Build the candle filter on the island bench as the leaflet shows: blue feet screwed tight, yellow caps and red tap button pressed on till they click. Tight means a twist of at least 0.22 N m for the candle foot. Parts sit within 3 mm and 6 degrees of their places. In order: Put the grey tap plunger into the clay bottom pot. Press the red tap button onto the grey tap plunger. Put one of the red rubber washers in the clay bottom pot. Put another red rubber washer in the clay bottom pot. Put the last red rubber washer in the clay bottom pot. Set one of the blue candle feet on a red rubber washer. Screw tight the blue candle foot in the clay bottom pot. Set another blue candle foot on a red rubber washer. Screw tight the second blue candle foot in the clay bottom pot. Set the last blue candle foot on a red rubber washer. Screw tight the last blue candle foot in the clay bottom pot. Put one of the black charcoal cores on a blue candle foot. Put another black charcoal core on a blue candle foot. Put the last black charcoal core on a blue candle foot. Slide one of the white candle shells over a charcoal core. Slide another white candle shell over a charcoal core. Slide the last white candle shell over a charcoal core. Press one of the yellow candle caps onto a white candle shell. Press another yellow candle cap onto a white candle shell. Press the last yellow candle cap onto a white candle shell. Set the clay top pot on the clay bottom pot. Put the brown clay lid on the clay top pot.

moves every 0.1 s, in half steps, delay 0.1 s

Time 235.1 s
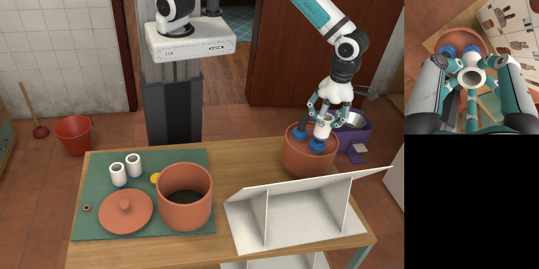C543 R595669450501600500402501480041t500472646i528492645m517523645r483524645l472491646e525562510

R498524503
R496516502
R497514500
R497508500i457508469m475465469
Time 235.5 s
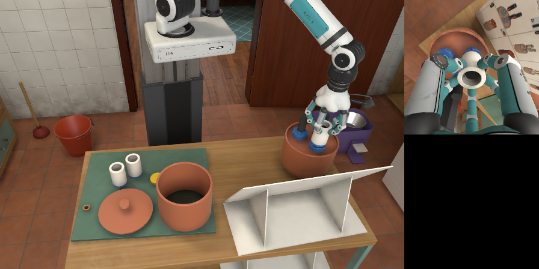C543 R595674450501600500402501480041t500472646i528492645m517523645r483524645l472491646e526564509

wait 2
Rt500518491i475505488m486480488r512478488l524509487
Rt500501500i499500500m500499500r500499500l501500500
Rt500499500i500500501m500500501r500500501l499500500
Ri500500499m500501500r500501500
Rt500500499i500500499m500500499
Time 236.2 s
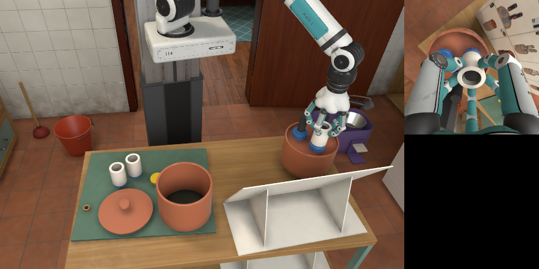C543 R595675450501600500402501480046t500469646i530491646m518525646r482526646l470490646e527564509

Rt500500499i500500499m500500499r500500499l500500499
Rt500496500i504498500m503503500r497503500l496499500
Rt500494500i506497500m504505500r496504500l494498500
Rt500494500i506497500r496504500
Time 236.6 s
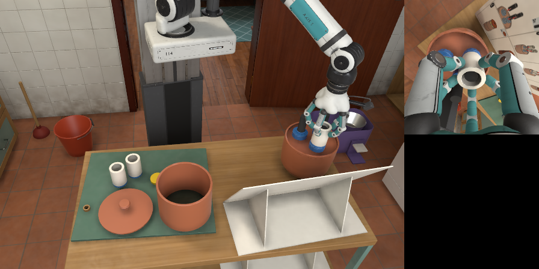C543 R595675450501600500402501480055t500465646i534489646m521528646r479529646l466489646e527564509

Rt500497500i503499501m502502500r498502500l497499500
R496478502i500500501
R493444502t500500501m500500501
R474422500
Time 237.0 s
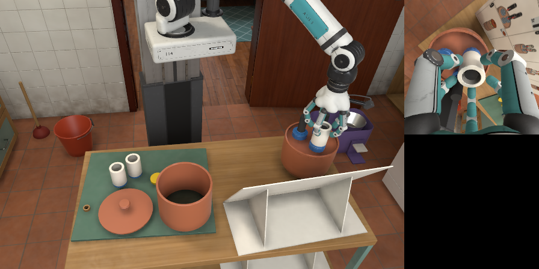C543 R595670450501600500402501480058t500463646i535488646m522530646r478530646l464488646e525562510

R443420498l501500500
R415444494500504500500r500500501
R398480494500514500500
R389510492502522501500
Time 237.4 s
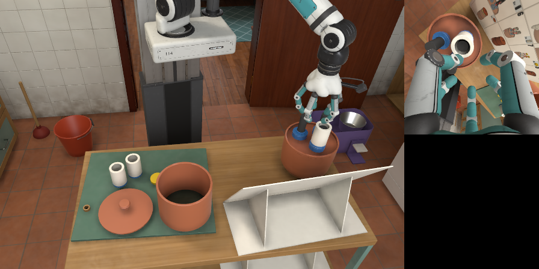C543 R579659449501600500401501485058t500463647i535489646m522530647r478531647l465488646e514550514

R388522493502526501500
R388524493500526500500
R388524493499526502500
R388524493500528503500
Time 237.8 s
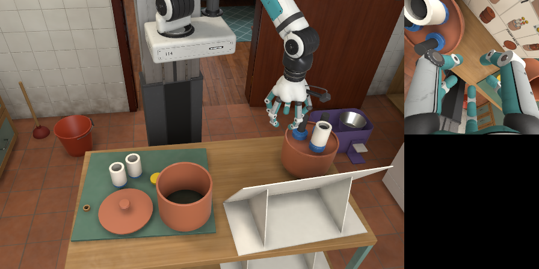C543 R553665447501600500400501507058t500463647i535489646m522530647r478530647l465488646e504544515

R388524493502528501500
R389524492500526500500
R389524492499526502500
R388524493499528502500
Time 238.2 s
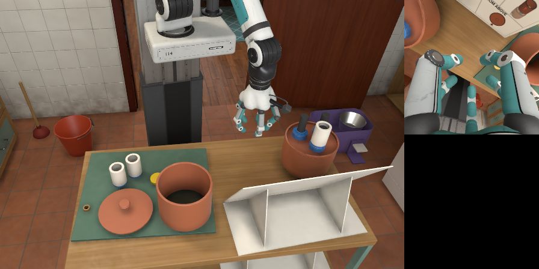C543 R532670445501600500403501524058t500463647i535489646m522530647r478530647l465488646e495541514

R388526493499528502500
R390528495502526501500
R390526495502526501500
R389526492499526502500
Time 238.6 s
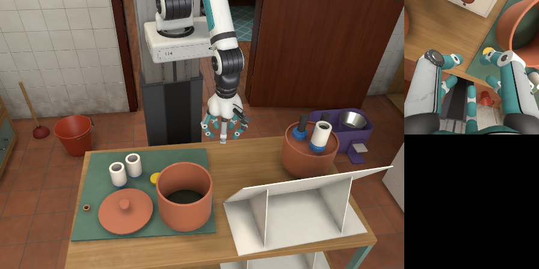C543 R509676443501600501410501543058t500463647i535489646m522530647r478530647l465488646e486541511

R389528492499528502500
R390528495499528502500
R390528495499526502500
R390528495500526500500
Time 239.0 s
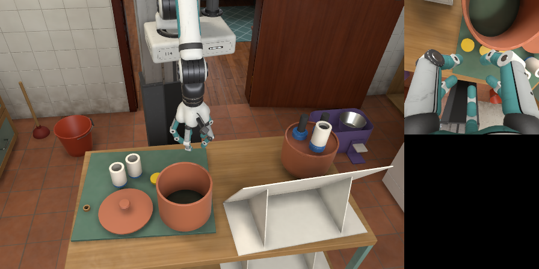C543 R485683442501600500421501561058t500463647i535489646m522530647r478530647l465488646e478542507

R389530492500528500500
R389530492500528503500
R391528493500526503500
R393528494499526502500
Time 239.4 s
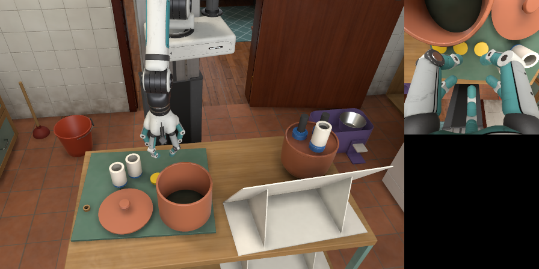C543 R459690440501600500436500577058t500463647i535489646m522530647r478530647l465488646e467546502

R391530493499526502500
R391530493499526502500
R392530491499528502500
R403530494500524503500
